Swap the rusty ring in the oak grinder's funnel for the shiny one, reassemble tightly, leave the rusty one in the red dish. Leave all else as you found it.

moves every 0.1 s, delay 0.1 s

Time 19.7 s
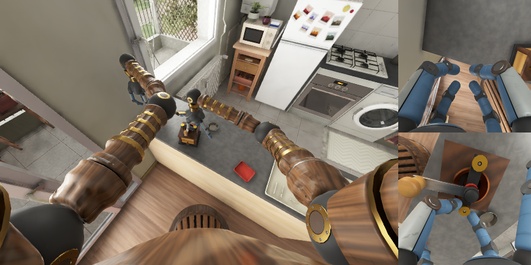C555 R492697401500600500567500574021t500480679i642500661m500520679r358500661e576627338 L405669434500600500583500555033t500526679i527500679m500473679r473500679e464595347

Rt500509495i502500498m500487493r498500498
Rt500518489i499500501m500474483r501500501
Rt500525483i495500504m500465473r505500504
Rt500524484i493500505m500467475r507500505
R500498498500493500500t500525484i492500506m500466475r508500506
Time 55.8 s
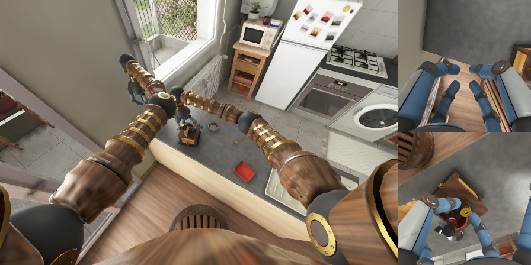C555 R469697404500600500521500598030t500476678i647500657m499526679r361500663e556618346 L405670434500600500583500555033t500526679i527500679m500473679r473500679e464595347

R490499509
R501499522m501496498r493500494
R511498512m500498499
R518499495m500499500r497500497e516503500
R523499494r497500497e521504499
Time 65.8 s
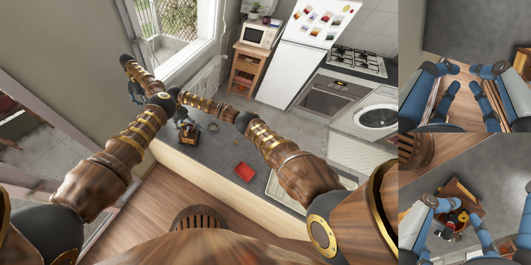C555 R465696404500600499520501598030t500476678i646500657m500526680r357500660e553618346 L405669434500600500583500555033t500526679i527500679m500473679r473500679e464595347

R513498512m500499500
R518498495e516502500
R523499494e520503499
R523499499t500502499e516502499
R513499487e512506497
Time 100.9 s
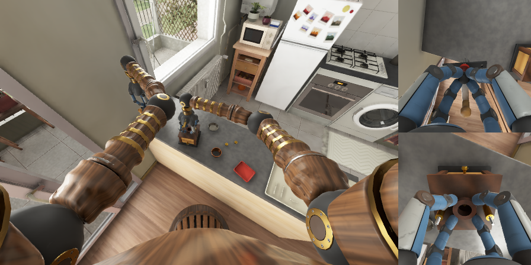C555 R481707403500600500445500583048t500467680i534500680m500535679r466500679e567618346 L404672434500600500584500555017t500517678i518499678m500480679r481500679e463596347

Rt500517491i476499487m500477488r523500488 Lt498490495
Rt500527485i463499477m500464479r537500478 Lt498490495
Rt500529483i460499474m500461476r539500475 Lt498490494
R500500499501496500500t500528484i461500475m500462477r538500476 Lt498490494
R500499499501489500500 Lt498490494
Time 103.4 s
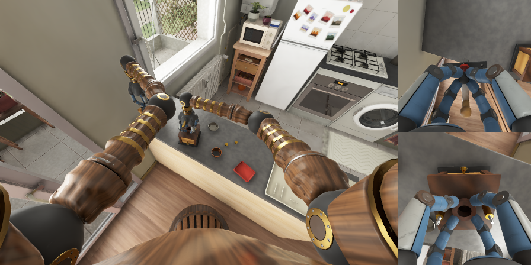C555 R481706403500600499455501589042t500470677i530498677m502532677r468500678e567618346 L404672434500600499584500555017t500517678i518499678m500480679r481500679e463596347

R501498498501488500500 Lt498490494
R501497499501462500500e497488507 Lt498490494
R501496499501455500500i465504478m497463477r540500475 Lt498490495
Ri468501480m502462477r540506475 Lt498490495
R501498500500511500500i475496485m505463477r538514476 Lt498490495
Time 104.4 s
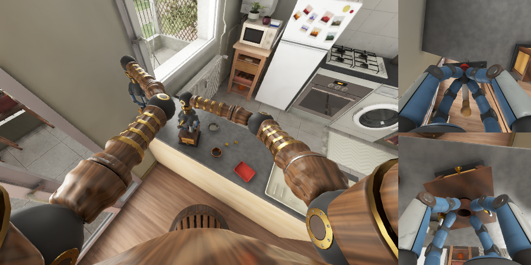C555 R481704403500600500458500591036t500475675i524505675m497531678r470490677e568618345 L404672434500600499584500555017t500517678i518499678m500480679r481500679e463596347

R501498499500461500500 Lt498490495
R501497499 Lt498490495
R500497499500509501500 Lt498490494
R500497499500522500500 Lt498490494
R501498499500513500500 Lt498490494
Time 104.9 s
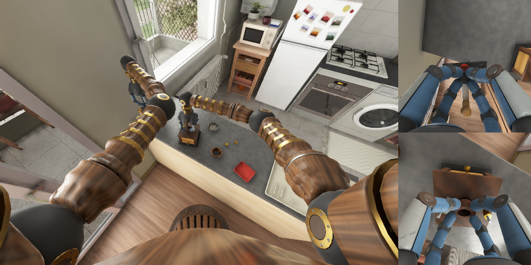C555 R481704403500600500440500580036t500476675i524505675m497531678r471490677e568616346 L404672434500600499584500555017t500517678i518499678m500480679r481500679e463596347

Lt498490494
Lt498490495
Lt498490495
R501491499 L501498498t498490495
R501480499e500490506 Lt498490494
R505469496e507486507 Lt498490494
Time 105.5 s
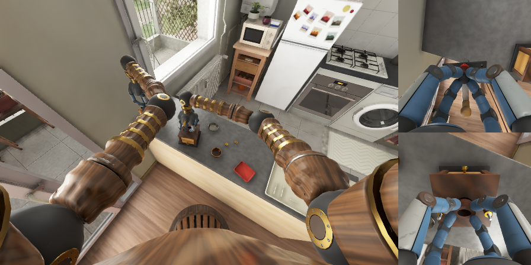C555 R481702403500600500445500583036t500476675i524505675m497532678r471490677e569615347 L404672434500600499584500555017t500517678i518499678m500480679r481500679e464596347

R512461490e517487505 Lt498490494
R524467481e529494499 Lt498490494
R539483471e540504490 Lt498490494
R546495465e545510483 Lt498490494
R549501461498501499500t500512492m498458472e545512479 Lt498490495
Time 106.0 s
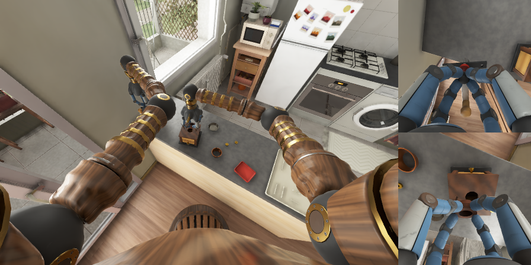C555 R490688396499600502444498583033t500483671i524504675m502535680r470498677e584613345 L405672434500600499584500555017t500517678i518499678m500480679r481500679e464596346

R547505462t500510495i475500483m499467478r523499485e543513477 Lt498490495
R545507465t500505499i481504487m504480487r512499494e541511475 Lt498490495
R543510466t500505498m504480487e540511472 Lt498490494
R542512466t500508497i480501487m499483489r515499491e538510470 Lt498490494
R540513467t500483511i514501509m498516511r483499512e536509469 Lt498490494
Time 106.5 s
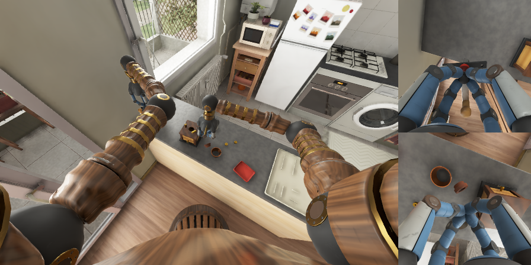C555 R515691378499600501445499584000t500490668i512499669m502510668r491501667e609620332 L404671434500600499584501555017t500517678i518499678m500480679r481500679e463596347

R526508478t500487511i511502509m498513511r486499512e521504481 Lt498490494
Rt500490508i508502507m499510508r489499509 Lt498490494
Rt500501502i501501503m500501503r499500503 Lt498490494
Rt500505501i497500501m500496501r504500501 Lt498490495
R499499499500500500500t500505500i495500500r505500500 Lt498490495
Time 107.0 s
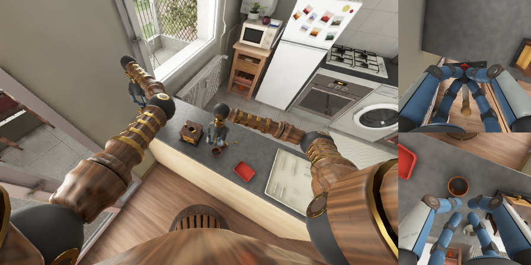C555 R526694370500600500445500584022t500479679i521500679m500521679r479500679e619622323 L404672435500600499584500555017t500517678i518499678m500480679r481500679e462596347

Rt500505500i495500500m500495500r506500500 Lt498490494
Rt500506500i494500500m500494500r506500500 Lt498490494
Rt500505500i495500500m500494500r506500500 Lt498490494
Rt500505500i494500500m500494500r506500500 Lt498490494
Rt500506499i494500499m500493499r507500499 Lt498490494
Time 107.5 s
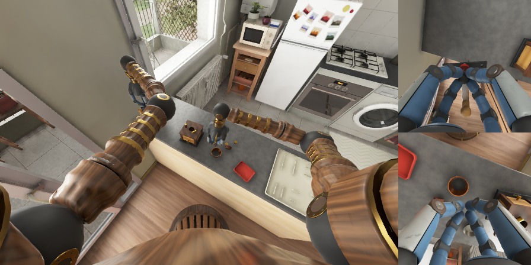C555 R526694370500600500445500584007t500487679i514500679m500514680r487500680e619622322 L404672434500600500584500555017t500517678i518499678m500480679r481500679e463596347

Rt500506499i493500499m500493499r507500499 Lt498490494
Rt500505497i493500496m500493496r508500496 Lt498490495
Rt500506497i492500496m500491495r509500495 Lt498490495
Ri491500496r509500495 Lt498490495
Ri492500496 Lt498490494
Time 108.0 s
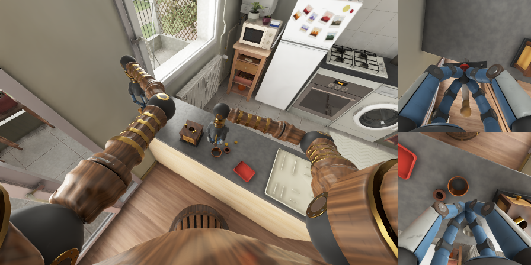C555 R526694370500600500445500584002t500489680i512500680m500511680r489500680e620622322 L404672434500600499584500555017t500517678i518499678m500480679r481500679e463596347

Lt498490494
R505504499500497500500t500501498i497500497m500497497r503500497 Lt498490494
R513510501500494500500t500485500i513500499m500513499r487500499 Lt498490494
R520515502500490500500t500476500i527500500m500527500r474500499 Lt498490494
R525519502500488500500t500476500i528500500m500528500r472500500 Lt498490495
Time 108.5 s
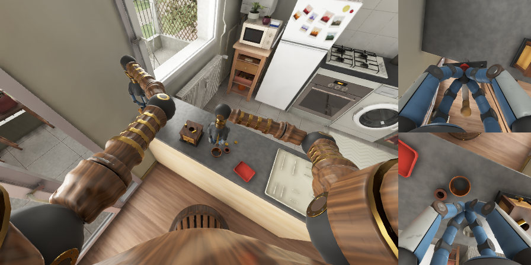C555 R529696370500600500441500581007t500487679i513500679m500513679r487500679e621622321 L404672434500600499584500555017t500517678i518499678m500480679r481500679e463596347

R527521502501487500500t500483499i519500500r480500500 Lt498490495i482495489
R527521502501487500500t500491499 Lt498490495
R527521502500487500500m500503500e511492495 Lt498490494
R527521502500487499500 Lt498490494
R523518502500489499500 Lt498490494i482495490
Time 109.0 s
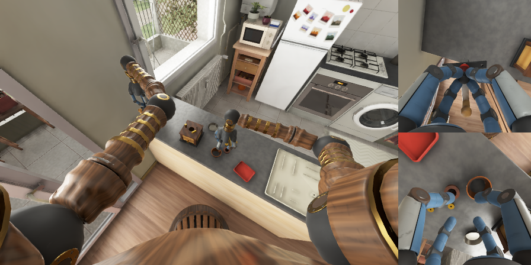C555 R543708372499600500423500564061t500460679i540500679m500541679r460500679e629620315 L404672435500600500584500555017t500517678i517499678m500480679r481500679e462596347

R516514502500491500500 Lt498490495
R509507500500495500500 Lt498490495
R503501499 Lt498490495
Lt498490494
L499498498t498490494
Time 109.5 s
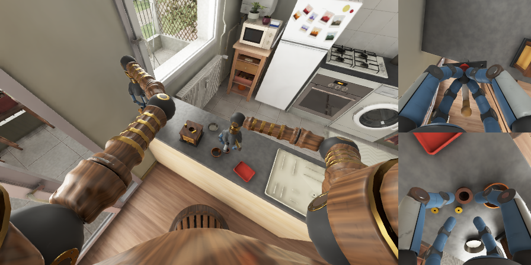C555 R551715373500600500415500553062t500459679i540500679m500541679r459500679e633618313 L404672434500600499584500555017t500517678i517499678m500480679r481500679e462596347

R499499499 Lt498490494
Lt498490494
Lt498490494
R499499499 Lt498490495
Lt498490495
Lt498490495
Lt498490494
Lt498490494
R499501499 Lt498490494
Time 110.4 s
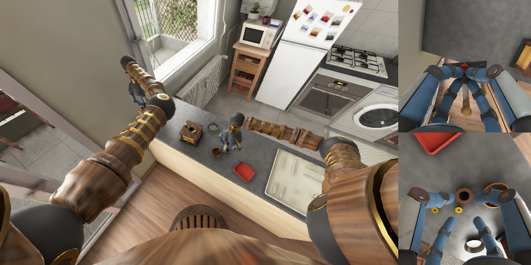C555 R551715373500600500416500554062t500459679i540500679m500541679r459500679e633618313 L404672434500600499584500555017t500517678i517499678m500480679r481500679e463596347

R499508499 Lt498490494
R499516498 Lt498490494
R500522497 Lt498490494
R500524498 Lt498490495
R500522499 Lt498490495
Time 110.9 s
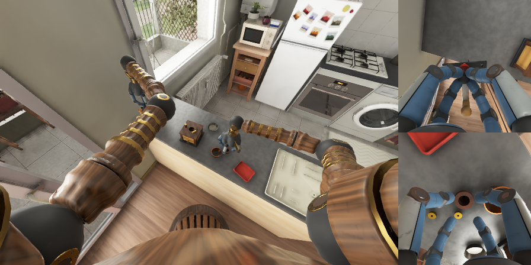C555 R552723373500600499416500554062t500459679i540500679m500541679r459500679e631621312 L404672434500600499584500555017t500517678i517499678m500480679r481500679e463596347

R499518498 Lt498490495
R499515498 Lt498490494i483496490
R499511499e494503504 Lt498490494
R499505499 Lt498490494
Lt498490494
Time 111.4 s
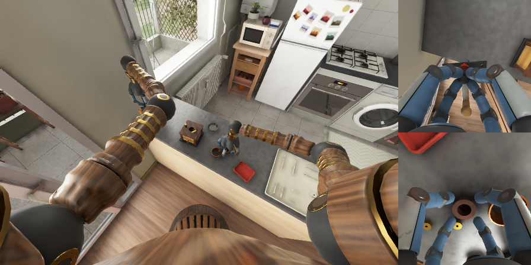C555 R552732373500600500416500554062t500459679i540500679m500541679r459500679e628625311 L404672434500600499584500555017t500517678i517499678m500480679r481500679e463596347

Lt498490494
Lt498490494
Rt500503500i496500500m500496500r504500500 Lt498490495
Rt500505500i495500500m500495500r505500500 Lt498490495
Ri495500500m500495500r505500500 Lt498490495
Rt500504500i495500500m500494500r505500500 Lt498490494
Rt500504500i495500500m500494500r505500500 Lt498490494
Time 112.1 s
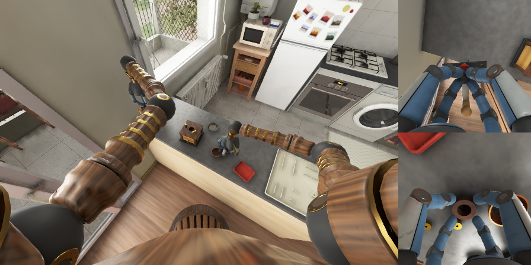C555 R552732373500600500416500554053t500464679i536500679m500537679r463500679e628625311 L404672435500600499584500555017t500517678i517500678m500480679r481500679e463596347

Rt500504500i495500500m500494500r505500500 Lt498490494
Rt500504500i495500500m500494500r505500500 Lt498490494
Rt500501500i497500499m500497499r503500499 Lt498490494
Rt500505498i492500496m500492496r508500496 Lt498490494
Rt500509495i487500493m500487493r513500493 Lt498490495
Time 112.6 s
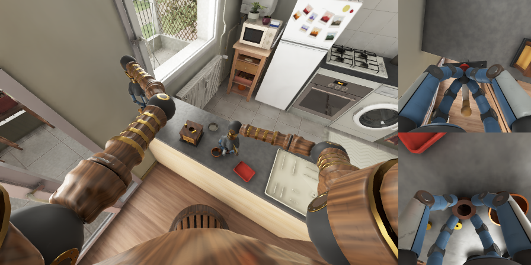C555 R552732373500600500416500554045t500467679i532500680m500531680r467500680e628625311 L404672435500600499584500555017t500517678i517499678m500480679r481500679e463596347

R499497499t500510495i485500493m500485493r515500493 Lt498490495
R499487499 Lt498490495
R501476497 Lt498490494
R505470490500501500500i486499494 Lt498490494
R510471481500503500500 Lt498490494
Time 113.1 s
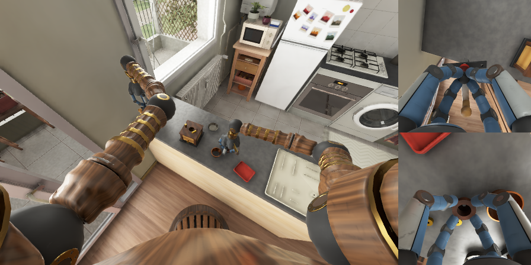C555 R552727373500600500416500554042t500468678i531500678m500530679r469500678e630623311 L404672434500600499584500555017t500517678i517500678m500480679r481500679e463596347

R518479468500504500500 Lt498490494
R525486459500505500500e527492470 Lt498490495
R527489455500505500500 Lt498490495
R527489455499504500500 Lt498490495
R526489456499504500500 Lt498490494
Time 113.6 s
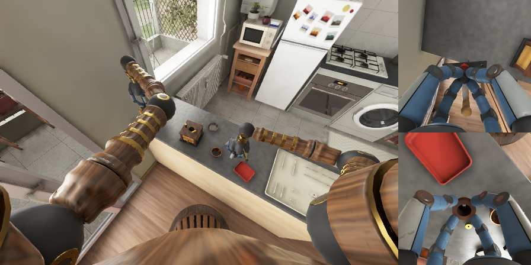C555 R563716356500600501420499560042t500468678i531500678m500530679r469500678e644618296 L404671434500600499584500555017t500517678i517500678m500480679r481500679e462596347

R525490457499505499500 Lt498490494
R523491460499504499500 Lt498490494
R519492467499503500500 Lt498490495
R513494477499502500500 Lt498490495
R508496486499502500500 Lt498490495
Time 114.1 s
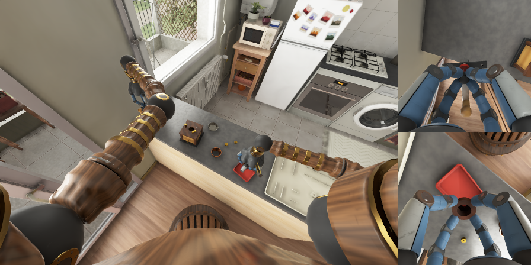C555 R576712335500600501425499566042t500468678i531500678m500530679r469500678e656612274 L404671435500600499584500555017t500517678i517499678m500480679r481500679e462596348

R503497493 Lt498490494
Lt498490494
R499499499 Lt498490494i483496491
Lt498490494
R499500499 Lt498490495
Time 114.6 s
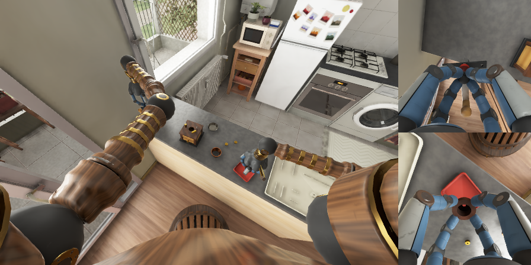C555 R578711331500600500426500567042t500468678i531500678m500530679r469500678e658611270 L404672435500600499584501555017t500517678i517500678m500480679r481500679e462596348

R499509501 Lt498490494
R498519504 Lt498490494
R498528506 Lt498490494
R497532506 Lt498490494
R498528503 Lt498490494
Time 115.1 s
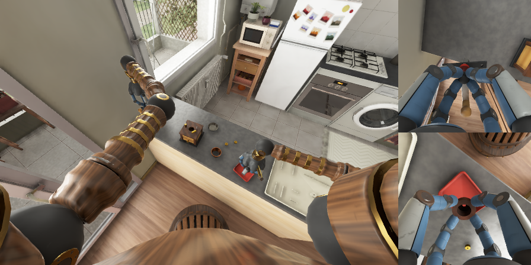C555 R578721333500600499426500567042t500468678i531500678m500530679r469500678e654617273 L404671435500600500584500555017t500517678i517500678m500480679r481500679e462596348

R499522500i486498494m502486494r514501494 Lt498490494
R500515498 Lt498490495
R499509498 Lt498490495
R499504499 Lt498490495
Lt498490494
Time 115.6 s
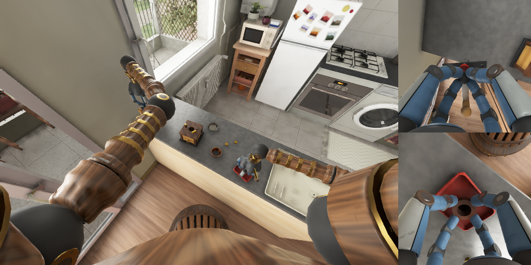C555 R578731334500600500426500567042t500468678i531500679m500530679r469500678e652620272 L404671435500600500584500555017t500517678i518500678m500480679r481500679e462596348

Lt498490494
Lt498490494
Lt498490494
Rt500508497i488499495m500488495r512500495 Lt498490494
Rt500503499i495500498m500495498r505500498 Lt498490494
Rt500499500i501500500m500501500r499500500 Lt498490495
Rt500499500i501500500r499500500 Lt498490495
Rt500498500i502500500m500502500r498500500 Lt498490495
Rt500498500i502500500m500502500r498500500 Lt498490494
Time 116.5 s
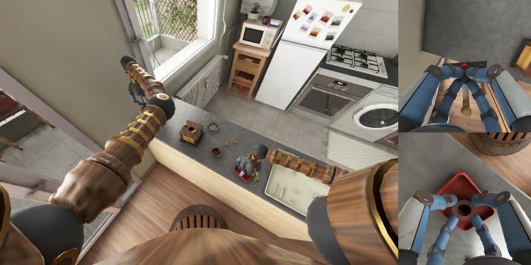C555 R578731334500600500426500567046t500466679i533500679m500532679r467500679e652621273 L404671435500600499584500555017t500517678i518500678m500480679r481500679e462596348

Rt500496500i505500500m500505500r495500500 Lt498490494
Rt500494500i507500500m500508500r494500500 Lt498490494
Rr494500500 Lt498490494m496536474
Lt498490494
Lt498490495
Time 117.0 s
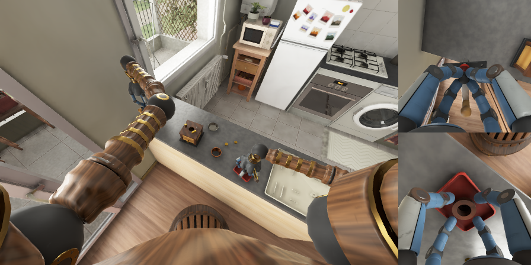C555 R578731334500600500426500567060t500460679i540500679m500539679r460500679e652621273 L404671435500600499584500555017t500517678i518500678m500480679r481500679e462596348

R499491499 Lt498490495
R499481499 Lt498490495
R499472499 Lt498490494
R498466499 Lt498490494
R491466504 Lt498490494
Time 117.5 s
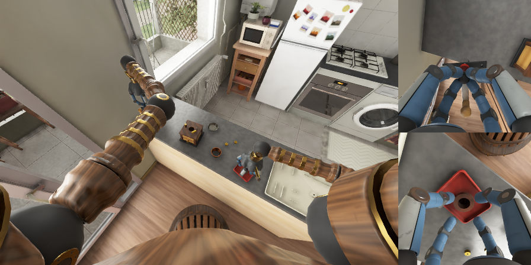C555 R577720334500600500426500567062t500459679i540500679m500540679r459500679e655616272 L404671435500600499584500555017t500517678i518500678m500480679r481500679e462596348

R483469511 Lt498490494
R481476513 Lt498490494
R484483511 Lt498490495
R490491506 Lt498490495
Lt498490495
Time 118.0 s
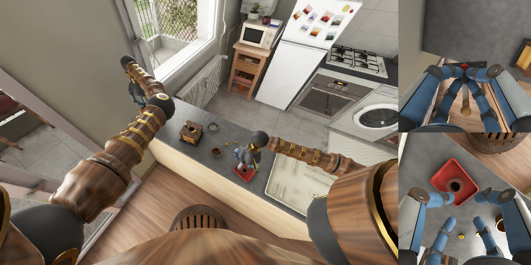C555 R570709340500600500426500567062t500459679i540500679m500540679r459500679e654615280 L404672435500600499584501555017t500517678i518500678m500480679r481500679e462596347

Lt498490494
R499499498 Lt498490494
Lt498490494
Rt500494502i509500503m500506502r491500503 Lt498490494
Rt500475506i538500506m500525505r462500506 Lt498490494
